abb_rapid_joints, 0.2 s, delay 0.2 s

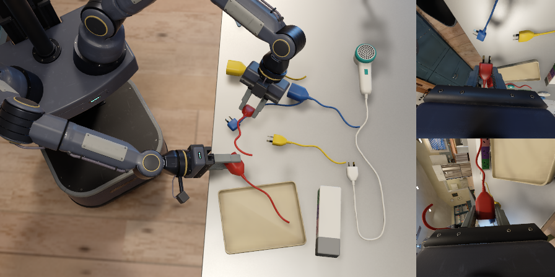R joints -26 70 11 59 66 21 -12, 615 297 116, 33 88 -35, -15 -31 -94, 39. L joints 40 33 20 60 2 86 97, 521 403 150, 13 -51 -85, 87 47 -15, 29. Torso joints 470. Camera 997 73 1401, -34 15 -93, 49 87 -4
T_ROB_R: MoveAbsJ [-26.5,69.6,10.9,58.9,65.7,20.8,-12.5], vmax, fine, tool0;
T_ROB_R: g_MoveTo 39.4;
T_ROB_L: MoveAbsJ [39.6,32.7,20.4,60.3,2.1,85.8,96.6], vmax, fine, tool0;
T_ROB_L: g_MoveTo 28.7;
Set_torso [470.4];

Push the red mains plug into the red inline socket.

T_ROB_R: MoveAbsJ [-20.7,72.5,17.9,56.9,71.4,25.4,-12.2], vmax, fine, tool0;
T_ROB_R: g_MoveTo 29.6;
T_ROB_L: MoveAbsJ [39.8,31.7,25.6,64.0,5.1,81.4,83.2], vmax, fine, tool0;
T_ROB_L: g_MoveTo 0.0;
